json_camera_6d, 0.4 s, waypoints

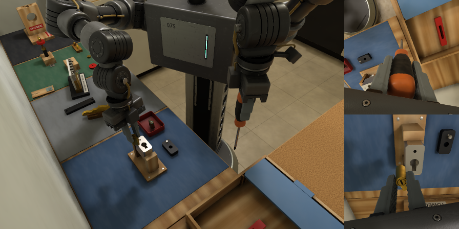R -118 65 797, 17 76 62, 68 -55 49, 16. L 166 -12 610, 4 69 72, 0 72 -70, 29. Base. Camera 1689, -4 -69 -72
{"right": {"position": [-0.118, 0.065, 0.797], "rotation": [-0.714, -0.343, 0.610, 0.680, -0.548, 0.488], "gripper": 0.016}, "left": {"position": [0.166, -0.012, 0.610], "rotation": [0.999, -0.030, -0.033, -0.001, 0.719, -0.695], "gripper": 0.029}, "base": [0.000, 0.000, 0.000]}

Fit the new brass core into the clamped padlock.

{"right": {"position": [-0.093, 0.066, 0.815], "rotation": [-0.456, -0.492, 0.741, 0.881, -0.366, 0.299], "gripper": 0.000}, "left": {"position": [0.166, -0.012, 0.610], "rotation": [0.999, -0.030, -0.033, -0.001, 0.718, -0.696], "gripper": 0.000}, "base": [0.000, 0.000, 0.000]}
